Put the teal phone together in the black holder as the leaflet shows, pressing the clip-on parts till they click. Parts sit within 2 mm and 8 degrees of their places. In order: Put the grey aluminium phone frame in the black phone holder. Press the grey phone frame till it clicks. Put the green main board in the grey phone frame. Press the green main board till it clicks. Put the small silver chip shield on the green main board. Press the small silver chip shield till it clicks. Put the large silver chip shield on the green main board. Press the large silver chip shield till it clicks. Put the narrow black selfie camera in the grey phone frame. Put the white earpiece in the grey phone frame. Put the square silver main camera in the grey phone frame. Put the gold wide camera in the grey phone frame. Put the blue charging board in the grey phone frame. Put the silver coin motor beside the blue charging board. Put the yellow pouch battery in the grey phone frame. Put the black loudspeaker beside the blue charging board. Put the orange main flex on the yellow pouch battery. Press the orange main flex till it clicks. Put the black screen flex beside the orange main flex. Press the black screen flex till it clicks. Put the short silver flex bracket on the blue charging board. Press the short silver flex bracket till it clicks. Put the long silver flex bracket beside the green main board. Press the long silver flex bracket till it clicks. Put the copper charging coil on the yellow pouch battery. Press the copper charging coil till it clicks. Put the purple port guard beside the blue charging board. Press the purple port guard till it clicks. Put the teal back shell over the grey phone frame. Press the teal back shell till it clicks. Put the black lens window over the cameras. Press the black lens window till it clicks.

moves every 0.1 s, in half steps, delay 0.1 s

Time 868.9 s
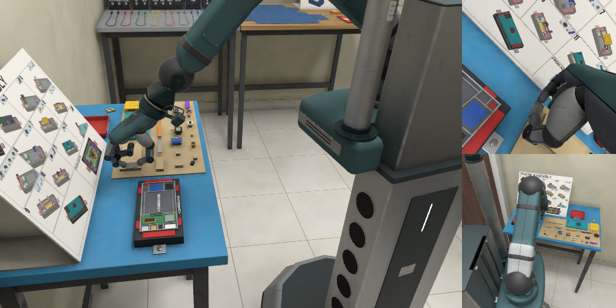C532 R447622440500600500403500477012t517527607i517564609m506544569e536509465

B467500494
B455500492
B446500490
B440500487
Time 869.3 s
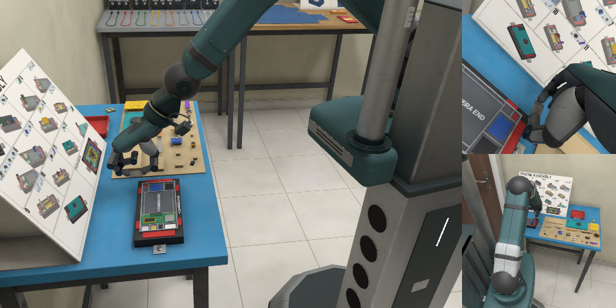C532 R452622429500600500402500479012t517527607i517564609m506544569e541509455

B437501486
B437501485
B441501487
B449500489
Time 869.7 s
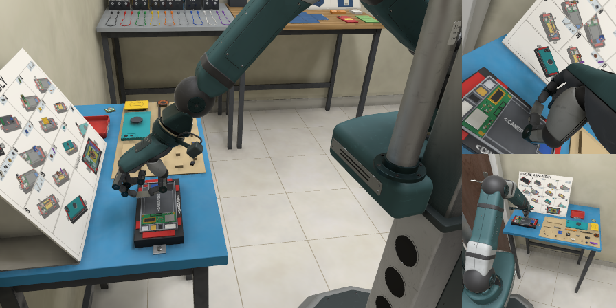C532 R459622411500600500401500483012t517527607i517564609m506544569e549509433

B459500492
B471500493
B484500495
hold
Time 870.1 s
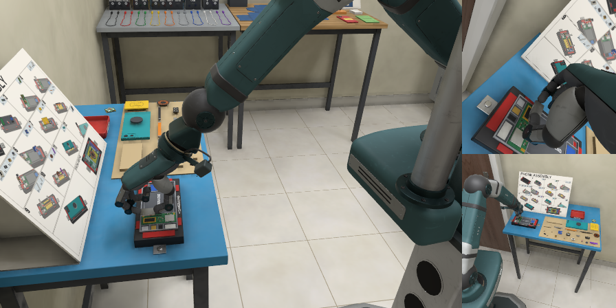C532 R463622399500600500401500486012t517527607i517564609m506544569e554509417

hold
hold
hold
hold
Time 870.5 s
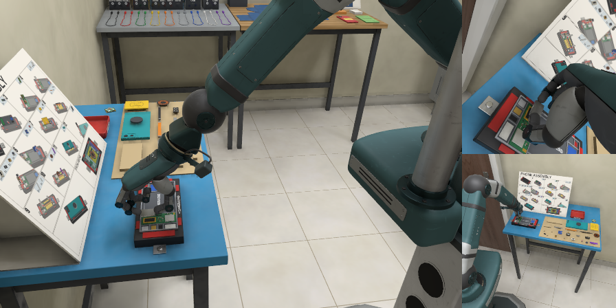C532 R463622399500600500401500486012t517527607i517564609m506544569e555509416

hold
R502510501
R504520501502498501500
R502520501
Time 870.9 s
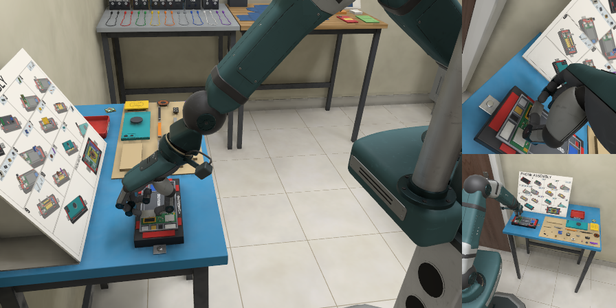C532 R464623399500600500401500486012t517527607i517564609m506544569e554509416

R500512500
hold
hold
hold
R502504501
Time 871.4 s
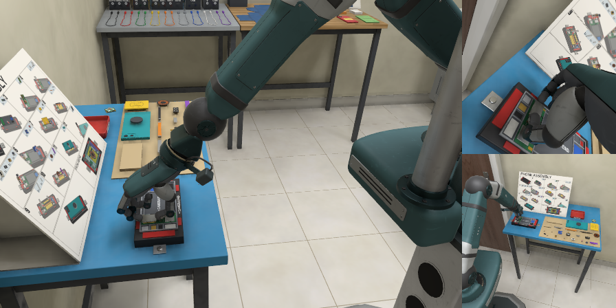C532 R464625400500600501401500485012t517527607i517564609m506544569e553510416

R501506503
hold
R500502500
hold
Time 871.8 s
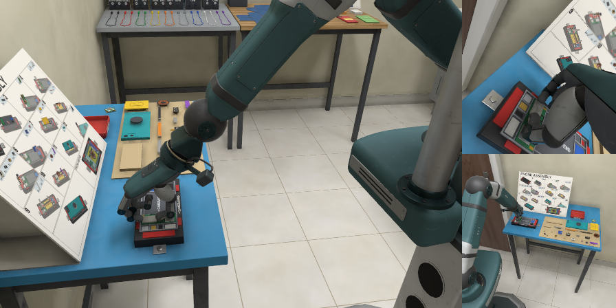C532 R464626400500600501401500485012t517527607i517564609m506544569e553511416

hold
Ri500498499
Rt501500500i500499500
Rt500498500i500502500
Rt499495501i499505500
Rt499495500
Rt500499500
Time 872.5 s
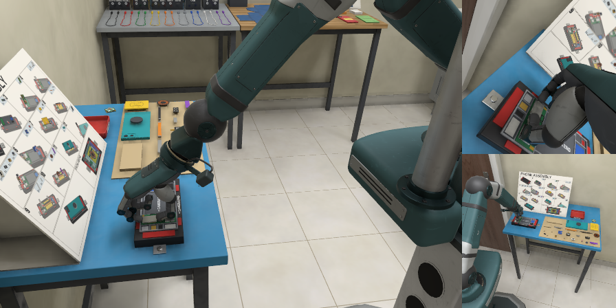C532 R464626400500600501401500485015t517525607i517565608m506544569e553511416

Ri500503500
hold
Ri500501500
hold
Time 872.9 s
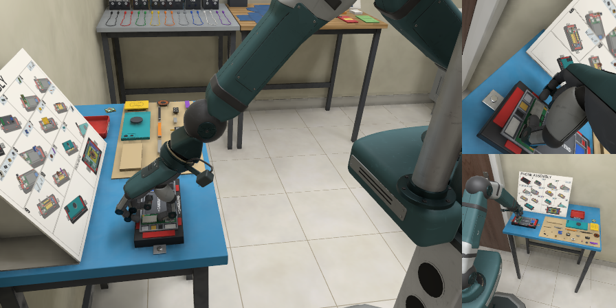C532 R464626400500600501401500485018t517523607i517569608m506544569e553511416

Ri500499500
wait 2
R500494500t500499499
R499488502t500505499i500494499m500500506
R502490507500502500500
R505496510498504499500i501495500
R504498508i500495500
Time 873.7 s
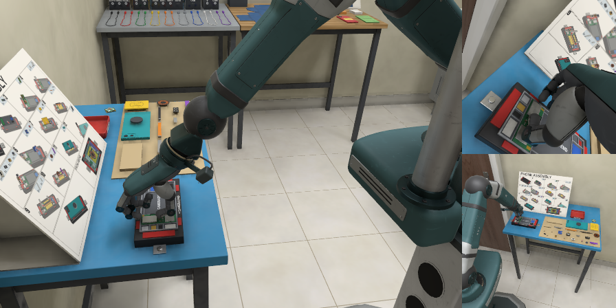C532 R464625400500600501401500485013t517527606i517565608m506543573e554510416

Rt500502500i500495500
Rt500502500i500495500
Rt501503500i501495500
Rt501504500i501495500
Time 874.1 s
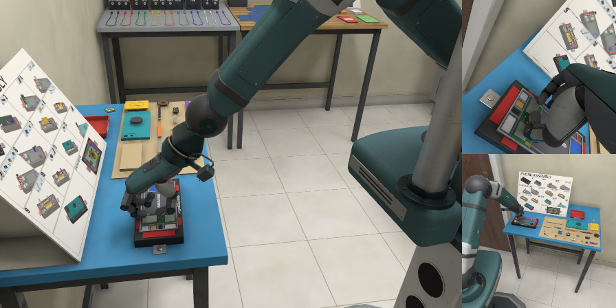C532 R464625401500600500401500487007t517530606i518560608m506544574e554509416

Rt500504500i501495500
Rt500504500i501495500
Rt499504500i500496500
R500504500t500504500
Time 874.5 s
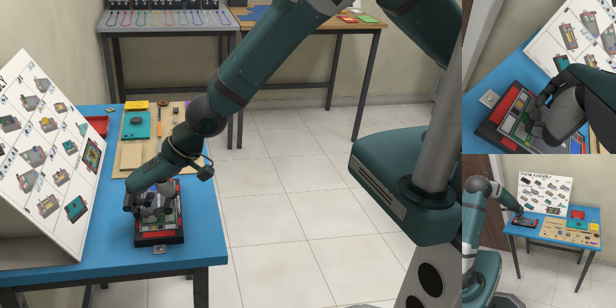C532 R464625401500600500401500487000t518534606i519554608m506544574e554509416

R500508500
R502514501t500503500
R503516503t500504500
R505520504t500504500
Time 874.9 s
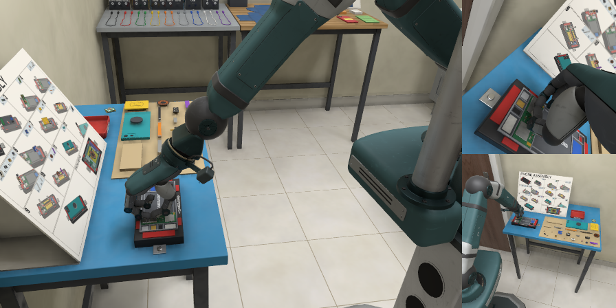C532 R464626401500600500401500487000t518538607i519551608m506544574e553510416

R507524504t500504500
R508526502t501504497i501496498m500500499
R507528504t501508494i502491495m500500497
Rt502512492i503487493
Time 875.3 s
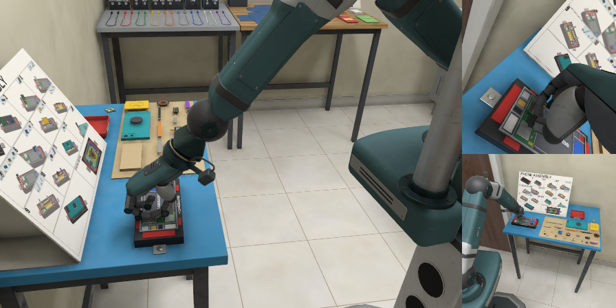C532 R464626401499600500401499487000t518541606i519552607m506544574e553510416

R508524502501500496500m500500497
R508516502m500500497
R506506502m500500497
R504498501m500500497
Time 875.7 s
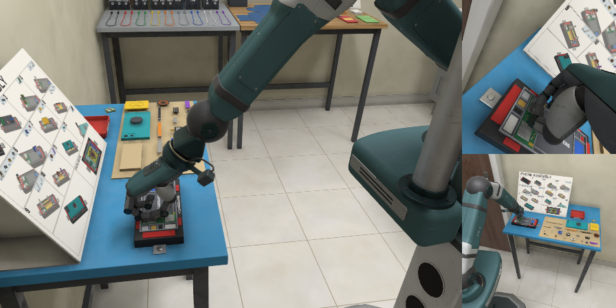C532 R464627401499600500401499487000t518541605i519551606m506544570e553511416

R502490501m500500497
R500490500t502513493m500500497
Rt502513492i503488492m500500497
Rt502514492m500500497
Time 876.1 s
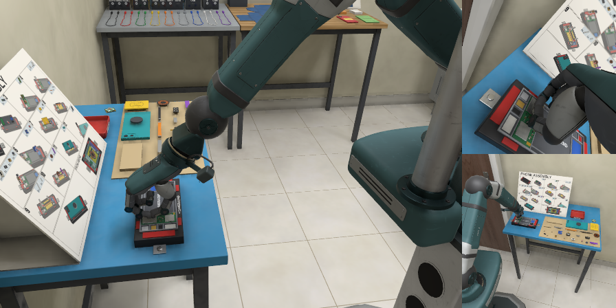C532 R464625401500600500401500487000t518540606i519550607m507544567e554510416

hold
R501498503
R507490513500502500500t501509494i501493495m500500501
R513482527500504500500t501498499i500505499m500498504
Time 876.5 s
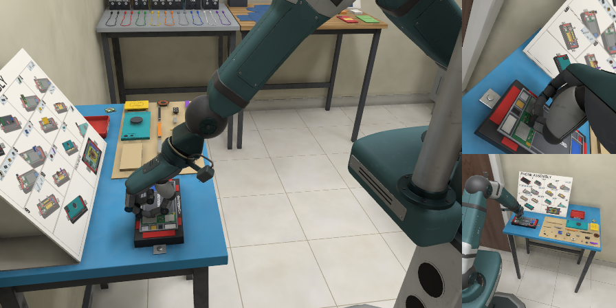C532 R464625401500600500401500487000t518541606i519550607m507544564e554510416

R526484552500510500500t500491500i499512501m500501508
R538492574500514500500t500490501i498513502m500501508
R546496590500516500500i498508501m500501506
R547496592500518500500
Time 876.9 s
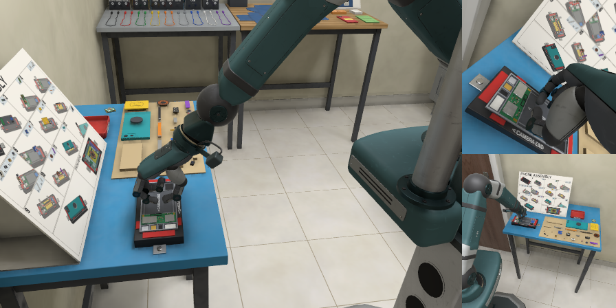C532 R469622411500600500400500493003t518534606i519560608m507544571e558505421

R540498581500516500500
R530500564501512498500
R518500537t500501500i500499500
hold
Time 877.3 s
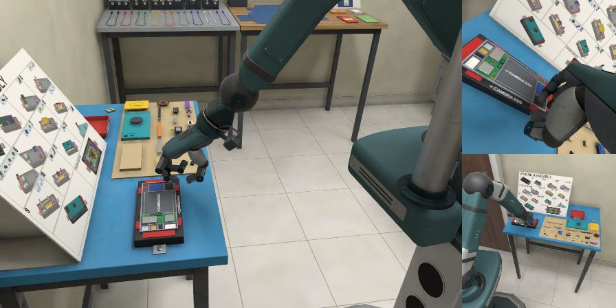C532 R478622427500600500400500505007t518531606i518563608m507544574e562501427

R501500504500500500500
R499500504
B501500499
R499498502500500500500 B508500489
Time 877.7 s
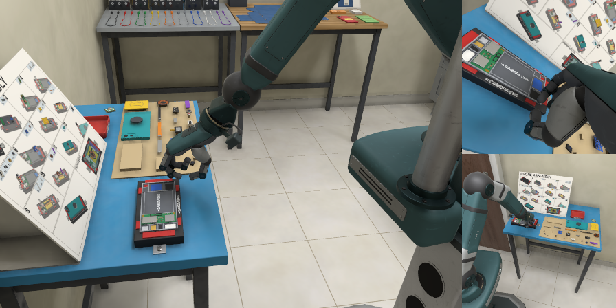C532 R479622429500600500400500506006t518532606i518562608m507544574e563501428

B520500473
B529499460
R500502506 B531499458
B523499469
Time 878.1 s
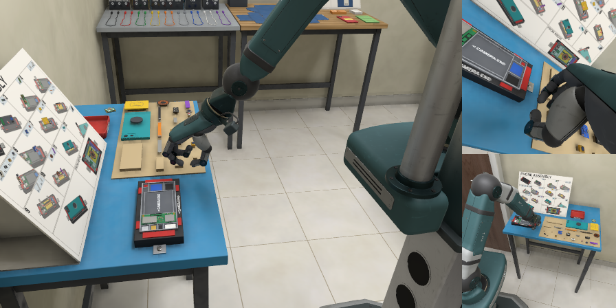C532 R479622446500600500401500513006t518532606i518562608m507544574e563500439

hold
R500498494
hold
hold
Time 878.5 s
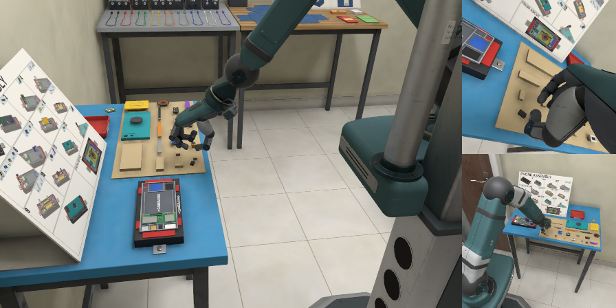C532 R479622459500600500402500518006t518532606i518562608m507544574e563501447

hold
hold
R500514500
R499530502
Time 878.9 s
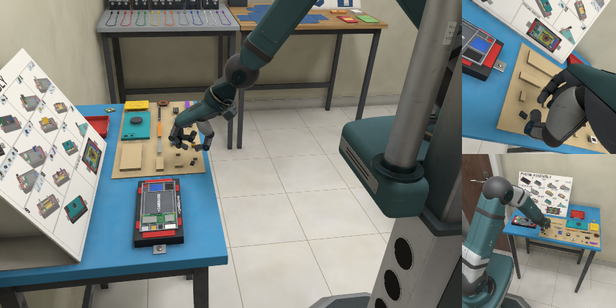C532 R479622459500600500402500518006t518532606i518562608m507544574e563500447

R499540502
R500540500
R502530501
R502518501
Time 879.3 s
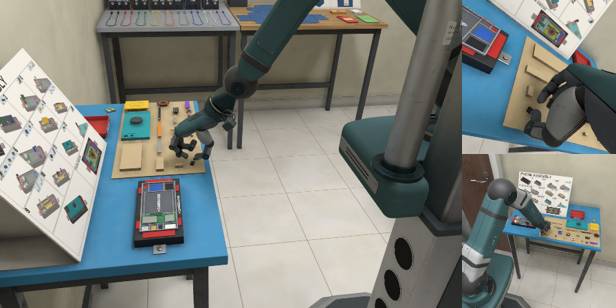C532 R479629459501600500402501518006t518532606i518562608m507544574e558504448

hold
hold
R500500500t500504500i500495500
hold
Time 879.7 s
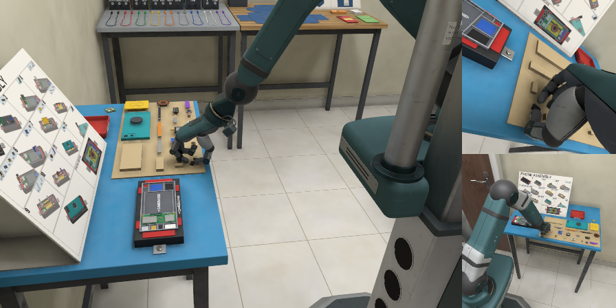C532 R479631459500600500402500518006t518532606i518562608m507544574e557506448

Ri500495500
Rt500502500i501495500
Rt500502500i501495500
Rt499500500i500498500
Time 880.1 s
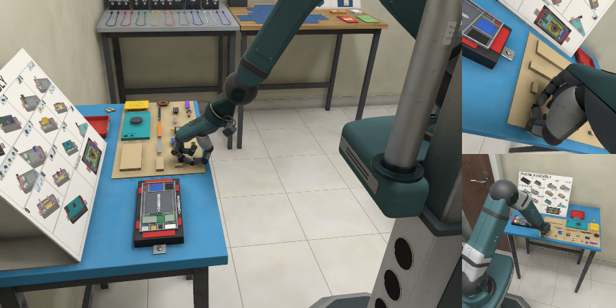C532 R479631459500600500402500518000t518536606i519556608m507544574e557506448

Rt500500499i500499499m500500499
Rt500500498i500499498m500500497
Rt501502499i501497499
Rm500500497
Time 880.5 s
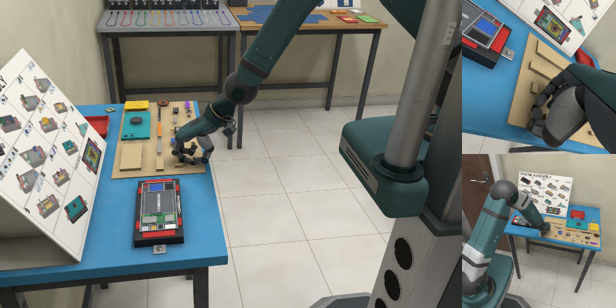C532 R479631459500600500402500518000t517535606i519555608m507544573e557506448

Rm500500497
Rt500503499i500498499
hold
R500496500
